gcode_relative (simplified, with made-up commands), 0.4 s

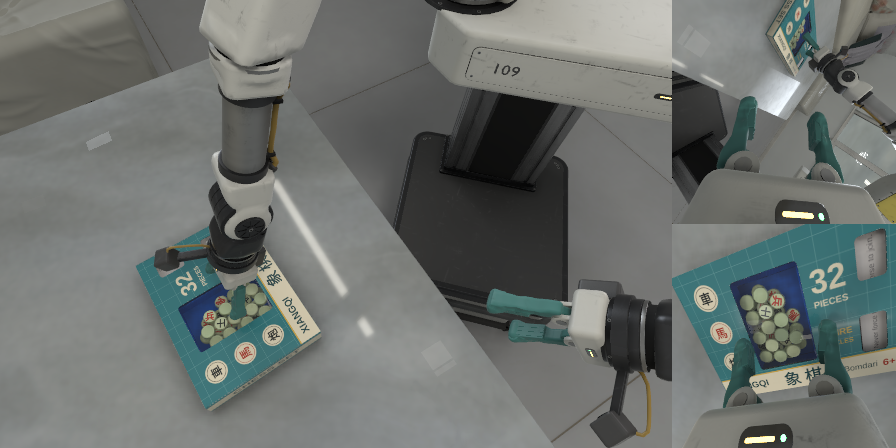R 427 -429 74, 25 -23 -94, -68 -74 0, 72. L 430 -58 244, -12 -80 -59, -6 -59 81, 57. Camera 612 -203 696, -47 -13 -87, -26 97 0

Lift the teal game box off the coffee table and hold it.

T1 G91 G1 X0.8 Y-1.1 Z-10.9
T2 G91 G1 X8.7 Y4.8 Z-29.6 A-13.1 B0.8 C-1.9 S57.0
